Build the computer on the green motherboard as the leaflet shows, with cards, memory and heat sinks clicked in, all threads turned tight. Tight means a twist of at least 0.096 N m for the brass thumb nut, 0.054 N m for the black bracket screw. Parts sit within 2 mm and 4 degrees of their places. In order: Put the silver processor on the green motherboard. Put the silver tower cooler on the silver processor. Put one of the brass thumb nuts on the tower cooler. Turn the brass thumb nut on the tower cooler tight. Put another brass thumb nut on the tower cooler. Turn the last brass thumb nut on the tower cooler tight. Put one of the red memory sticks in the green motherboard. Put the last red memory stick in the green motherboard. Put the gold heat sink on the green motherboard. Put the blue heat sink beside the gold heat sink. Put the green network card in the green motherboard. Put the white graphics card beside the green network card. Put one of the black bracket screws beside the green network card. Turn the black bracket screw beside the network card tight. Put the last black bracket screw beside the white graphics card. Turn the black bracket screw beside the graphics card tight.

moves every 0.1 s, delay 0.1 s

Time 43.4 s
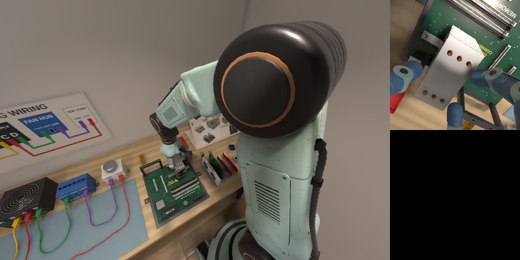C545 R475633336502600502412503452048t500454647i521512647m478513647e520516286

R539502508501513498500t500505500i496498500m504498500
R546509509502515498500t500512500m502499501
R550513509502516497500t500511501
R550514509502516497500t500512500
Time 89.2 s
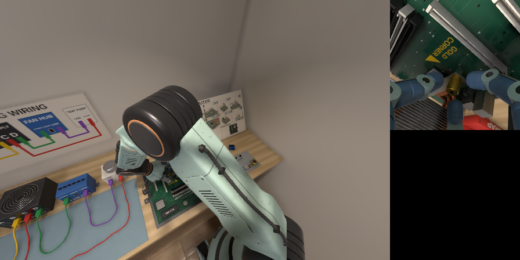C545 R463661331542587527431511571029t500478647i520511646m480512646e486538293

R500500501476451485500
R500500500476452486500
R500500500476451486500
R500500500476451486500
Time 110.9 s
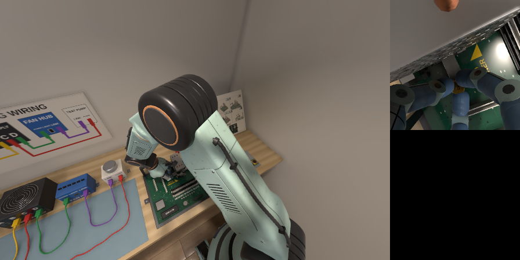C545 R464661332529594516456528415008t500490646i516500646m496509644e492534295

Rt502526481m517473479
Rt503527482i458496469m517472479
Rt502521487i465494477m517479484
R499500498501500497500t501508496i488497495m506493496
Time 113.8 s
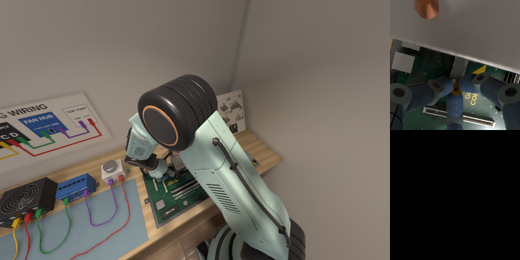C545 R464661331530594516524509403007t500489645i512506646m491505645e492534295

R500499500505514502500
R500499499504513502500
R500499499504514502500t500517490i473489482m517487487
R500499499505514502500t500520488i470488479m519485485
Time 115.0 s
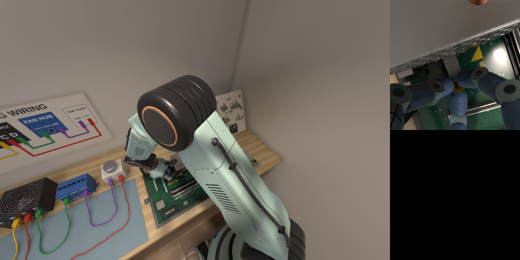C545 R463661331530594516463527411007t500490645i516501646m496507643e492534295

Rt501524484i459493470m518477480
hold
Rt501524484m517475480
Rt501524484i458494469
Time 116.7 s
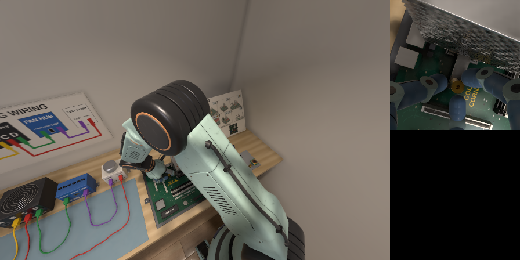C545 R463661331536591519535506407020t500482646i519506646m487510645e489536294

Rt500499500i499502500
R501500500500500501500t500504500i495499500m502498501
R502500500498500504500
R502500500497500507500t500504500m503497500
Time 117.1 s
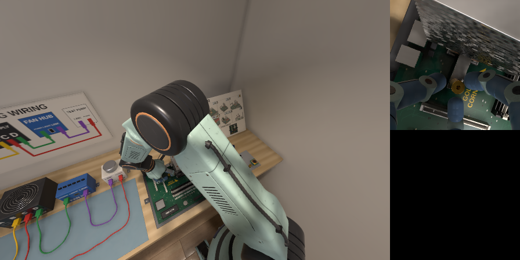C545 R463661331536591519537505407022t500481646i517509646m484510646e489536294

R501500501498500505500t500504500m504497500
Rt500504500i501500500m504497500
Rt500504500m504498500
Rt500506496i489494494m509495494
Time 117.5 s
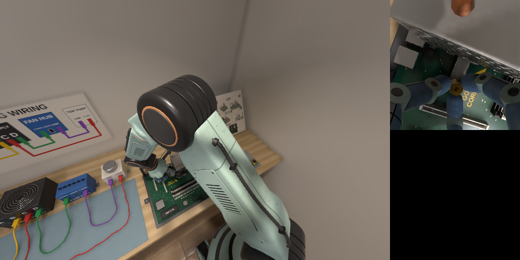C545 R464661331530594517537505407013t500487647i515508647m488507647e492534295

Rt500512493i480489489m516491489
R500500500500501500500t500515490i477487485m519488485
R500499500501506501500t500517490i477486484m521488485
R500499500503511502500
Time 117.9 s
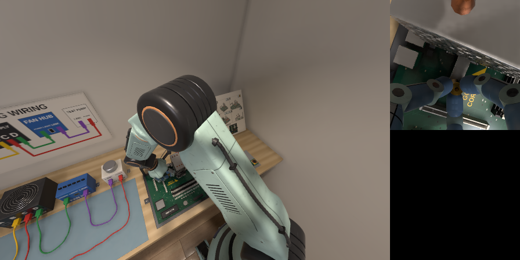C545 R464661331530594516535505406008t500489645i512508645m491505645e492534295

R500499500504513503500
R500499500505514503500
R500499500505514502500i477487484
R500499500504513502500
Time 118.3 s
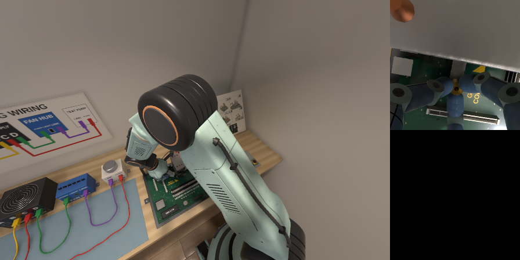C545 R464661331530594516516512402007t500489645i513506645m492505645e492534295

R500499500504513502500
R500499500504514502500i475489484m518488487
R500499499505514502500
R500499499505514502500
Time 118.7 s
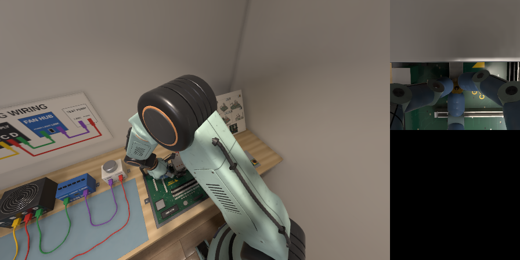C545 R464661331530594516493519402007t500489645i515504646m493506644e492534295

R501499499504514502500t500519488i470490480m519486485
R501499499504514502500t501522486i466489476m521484482
R501499499505514502500t501524484i463488472m522482479
R501499499505513502500t501524484
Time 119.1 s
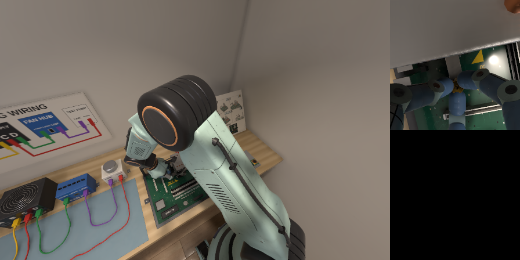C545 R463661331530594516475524406007t500489645i516503646m495506644e492534295

R501499498504513502500t501523484i462490472
R501499498504513502500t501523484i462491473m520480480
R501499498503509501500t501523484i461492472m519479480
Rt501522485i460493472m518478481
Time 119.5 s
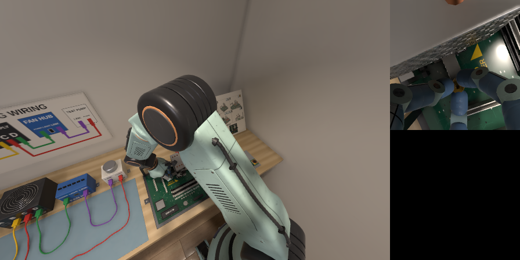C545 R463661332530594516457528414007t500490644i517501646m497507643e492534294

Rt502522485i460494472m517478481
Rt502522485i459495472m517477481
Rt502522485i459495471
Rt502522485m516477481
Rt502517490i465494478m515484486
R501499497501501498500t501506497i488497495m505494496
R501499497501501496500t500499500i501500500m499501500
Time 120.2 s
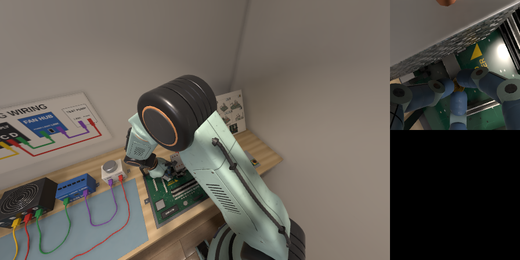C545 R463661332530594517456529415007t500490644i517501646m496507644e492534294

Rt500497500i502502500m497502500
Rt500496499i504503499m496503500
Rt500494500i503506500m490503501
Rt500493501i500506501m490502502
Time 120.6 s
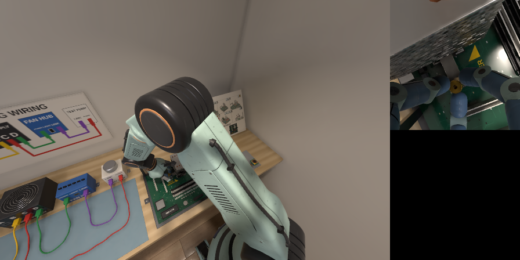C545 R463661331533593517457531415015t500485645i520503646m493509644e491535294

Rt500497502i496504501m494500503
R499498500t500500501i496503500m497499501
R498495499m499499501
R496489498i499501500
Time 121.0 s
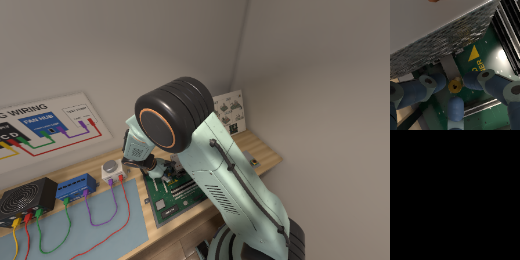C545 R463660331533593517457531415022t500481646i517509646m484509646e491535294

R494483497
R491476495
R489471494
R489468494
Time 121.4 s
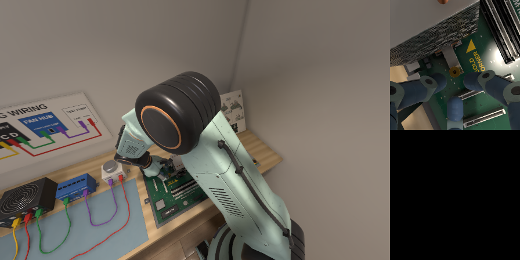C545 R460652329533593517457531415022t500481646i517509647m484509647e493532292

R488465494
R493468495501501500500
R501471497501503502500
R516477500501507504500
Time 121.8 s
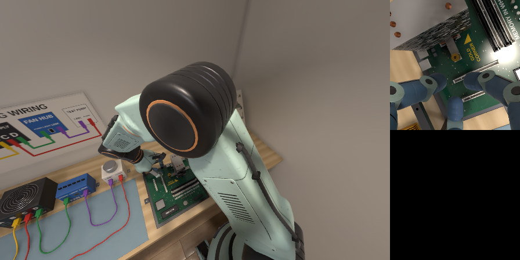C545 R457637327532593518456532416022t500481646i517509647m484509647e498527287

R532484504502510506500
R545489508503513508500
R553492510503516509500
R556494510502516510500
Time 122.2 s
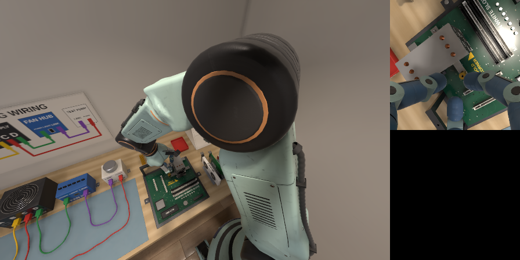C545 R472631329525595516439529426022t500481646i517509647m484509647e511519283

R556494510502516510500
R555494510502516509500
R555494510501517509500
R555495510501517508500
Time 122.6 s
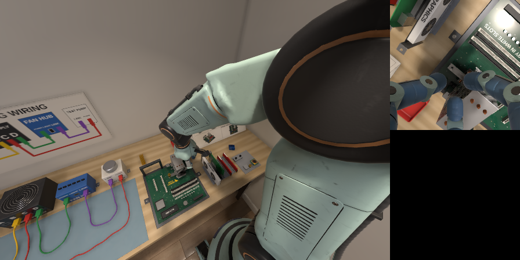C545 R496629334514598514419519444022t500481646i517509647m484509647e530512276

R555498511501516508500
R554505510500516508500
R553512510499516507500
R551519510499515507500
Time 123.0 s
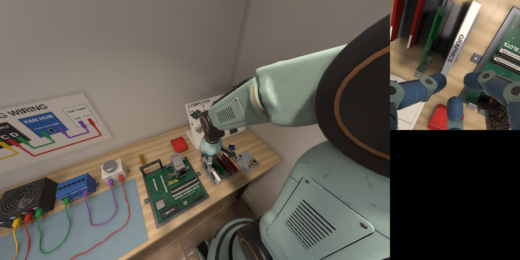C545 R522630338502599512405505469022t500481646i517509647m484509647e538510269

R550524510499515507500
R550526509498515507500
R550526509498515507500
R551527509498515507500
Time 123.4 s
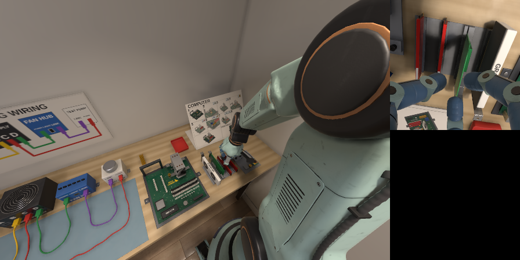C545 R541639342493599510401494488022t500481646i517509647m484509647e539511277

R550527510497514506500
R550528510497515506500
R549528510497515507500
R547526509496514507500
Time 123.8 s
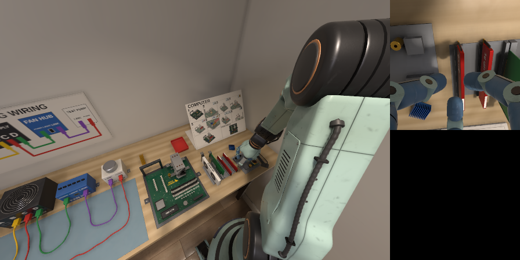C545 R563651346484598509402483511022t500481646i517509647m484509647e548517294

R540522507496512505500
R530517505498509504500
R518511504499505502500
R509505502
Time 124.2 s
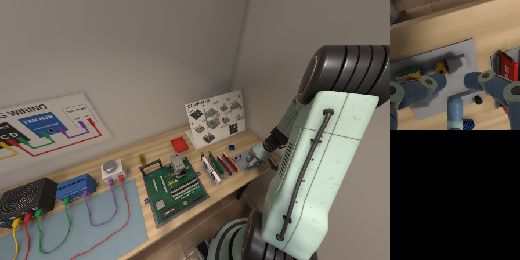C545 R578659348477597507407476527022t500481646i517509647m484509647e562525306

R502501501500501500500
hold
hold
R501505500
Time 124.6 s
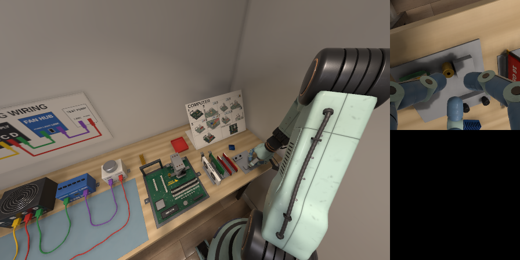C545 R579660349476597507407475528022t500481646i517509647m484509647e564526308

R501511500500500499500
R501516500
R500517500
R500513500
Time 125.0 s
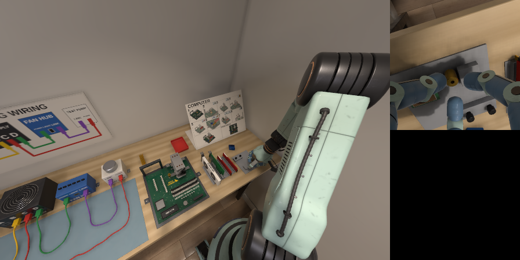C545 R580665349477597507407476528022t500481646i517509647m484509647e566528310

R500508500
R500504500
hold
hold
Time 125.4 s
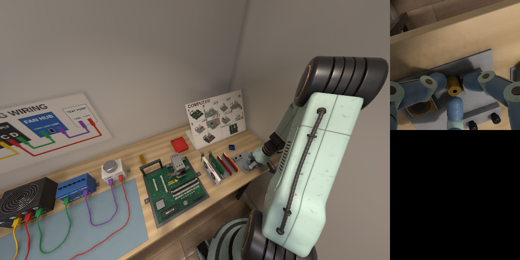C545 R580668349477597507407476528021t500481646i516510646m484509647e567531313

Rt500505500i497498501m504497500
hold
Rt500505500m505497500
Rt500504500i496497500m504498500
Rt500501500i495497500m501500500
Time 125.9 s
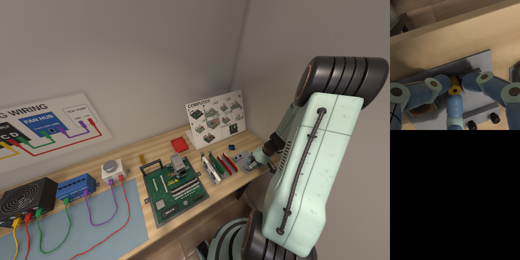C545 R580668349477597507407476528014t500487647i515509647m488507647e567531313

Rt500499500
R501503502500500499500t500503499i497498498m504497498
R501503502t500508497i491494495m510494495
Rt500512494i485491491m516490491
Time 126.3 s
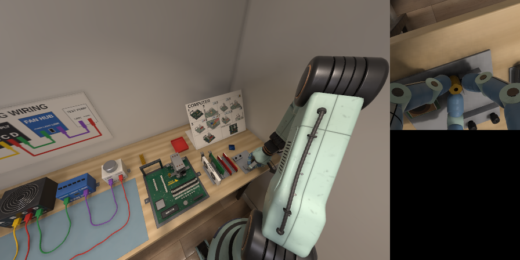C545 R580668349477597506407476528012t500487647i514508647m489507647e567531313

Rt500513493i484491491m516490489
Rm515490490
hold
Rm514489490
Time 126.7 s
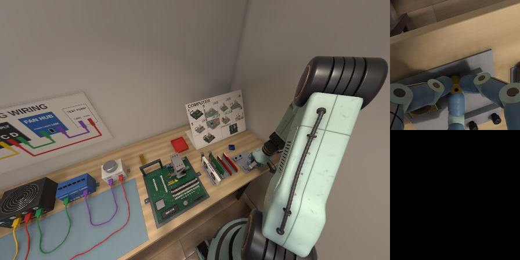C545 R580668349477597507407477528008t500489646i512507645m492507646e567531313

Ri486492492
hold
R500500501
R500497501
R498491500500499500500i486493493
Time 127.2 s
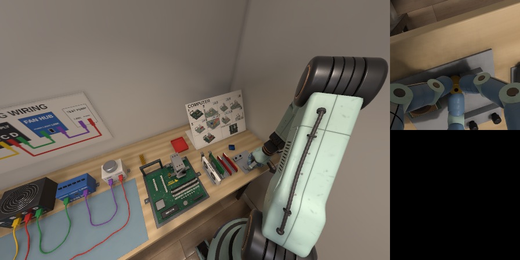C545 R580668349478597507407477528008t500489646i512507645m491506646e567531313

R494483499500498500500
R486478499500496500500
R476476499500494499500t500509496i491496496m509491494
R468476499500491499500
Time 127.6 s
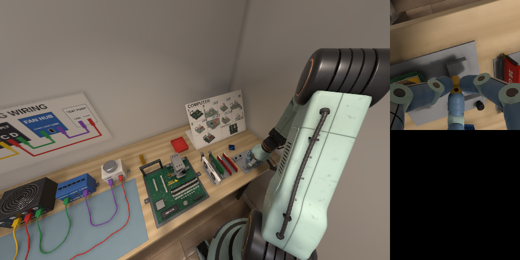C545 R575660349478597506406477524008t500489646i512507646m491506646e563527309

R460476499500488499500
R456477498500487499500t500510495i490495495m510491493
R454477498500487499500
R455478498500487500500t500512494i489494495m512490492
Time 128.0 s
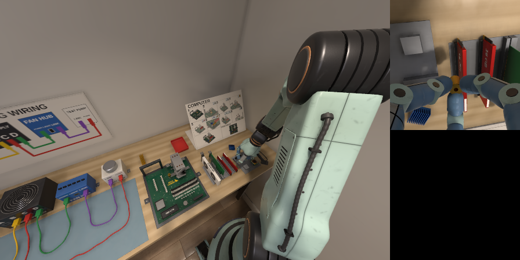C545 R555649348480598502402480505008t500488646i512507646m491506646e548518298

R455479498500487500500t500513493i487493494m514489491
R454482498500487500500i487493493m514489490
R454488498500487501500
R454497499500486501500m514488490
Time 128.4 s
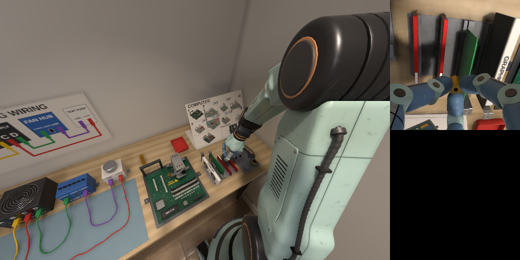C545 R538641347481598499403481488008t500488646i512507646m491506646e542515291

R454506499499486501500
R453513498499487501500
R453517498500487501500
R453518498500486501500
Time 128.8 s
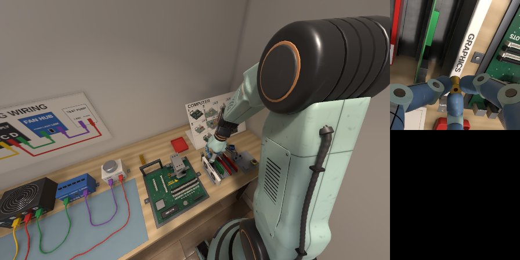C545 R515646346482598494408481466008t500488646i511507646m491505646e534517294

R453519498500486501500
R454518499500487501500
R459517499500489501500t500514492i488493493
R468513499500491501500
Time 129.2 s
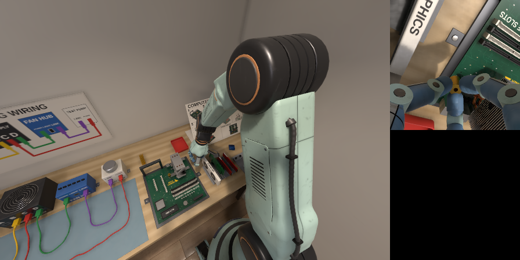C545 R498652345484598490415481451008t500488646i511507646m491505646e527521300

R477509499500493502500
R488505500
R495503500500499501500t500510495i493495496m510491493
hold
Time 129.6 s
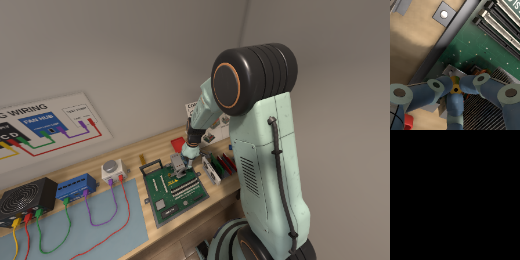C545 R489656344483598489420480444008t500489646i512507646m491505646e521525304

hold
hold
R500502501499500498500
R500504502499500496500
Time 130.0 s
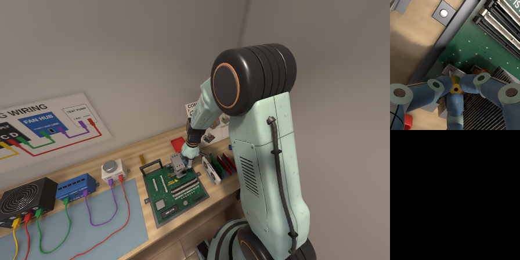C545 R489656345484598488420480444008t500488646i512507646m491506646e521525304

R499506502499500496500
R499507501499500496500
R499506501
R500505500
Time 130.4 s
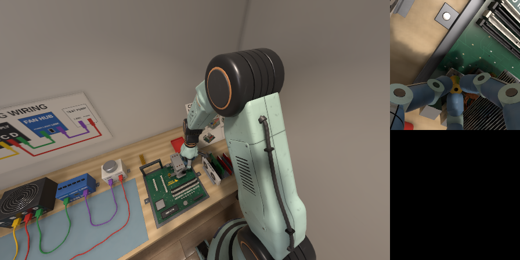C545 R489658345489599487419484444008t500488646i512507646m491506646e519527306

R501505500500502500500
R500504500499506500500
R500503500499511500500t500511494i491495496m511490493
R501502500499514499500t500512493i490494495m512490491
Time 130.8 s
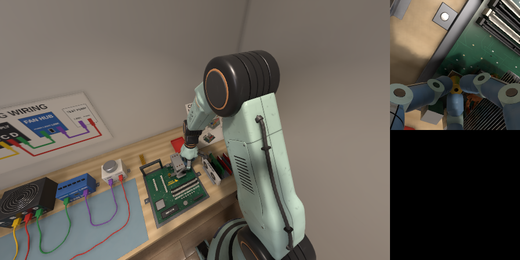C545 R489660345488598487415483449009t500489646i513508646m490506646e518528308

R501501500499514499500t500512493i487493493m514488490
R501501500499510500500i486491492m516491490
R500500500500506500500t500510495i487492493m514495492
Rt500511494i486490491m516495491
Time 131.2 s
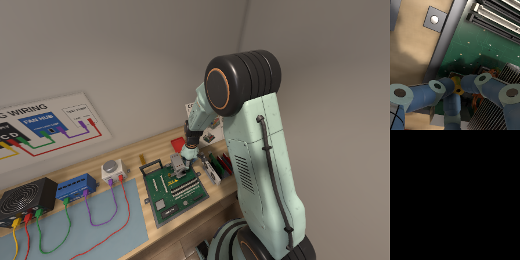C545 R489660345487598488408483465007t500491645i513508647m490502645e519528307

Rt500509495i488492493m513497493
Rt500507496i491493495m511498495
Rt500505497i493495496m509499496
R501501499499500502500t500502499i497498499m503499499
R501501499498500505500t500499500i500501500m499500500
R502501500497500508500t500497500i502502500m498501500
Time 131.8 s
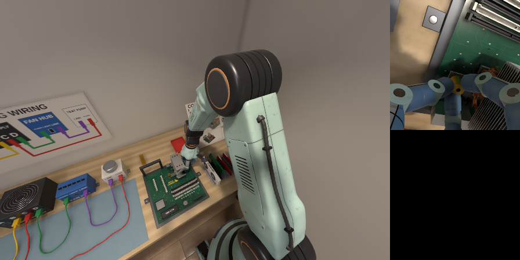C545 R489660345486598488408482466008t500490645i514508647m490503646e519528307

R503502500496500511500t500495500i504502500m496502500
R503502500495500512500t500490501i508503500m491507500
R503502500495501513500i505502500m491509500
R503502500495501513500t500494501i502501500m494506501
